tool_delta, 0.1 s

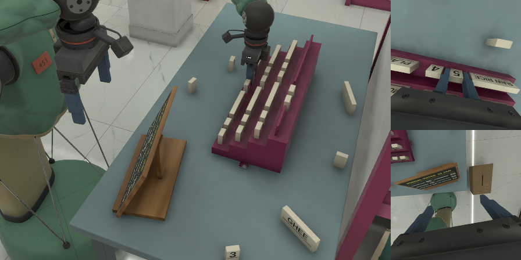R -188 516 609, 0 100 0, -24 0 -97, 110. L 178 831 1078, 0 100 0, 37 0 93, 29. Base. Camera 877, 0 70 71, 100 0 0

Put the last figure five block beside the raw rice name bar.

R500500500 L500500501500500499510 B500500500
